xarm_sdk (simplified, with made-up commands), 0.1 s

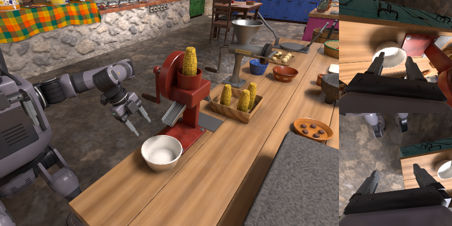R 341 24 1130, 0 0 -100, 0 100 0, 94. L 433 357 980, 34 29 -89, -2 95 30, 58. Camera 885 -44 1445, -51 65 -57, 79 61 -1
right.set_servo_cartesian([340.7, 24.4, 1129.8, 179.9, 0.0, -180.0])
right.set_gripper_position(850)
left.set_servo_cartesian([432.8, 357.0, 979.6, 161.4, 19.3, 174.9])
left.set_gripper_position(527)

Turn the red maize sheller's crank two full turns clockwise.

right.set_servo_cartesian([340.5, 24.5, 1129.7, 180.0, 0.0, -180.0])
left.set_servo_cartesian([398.5, 394.1, 992.6, 162.5, 19.6, 175.3])
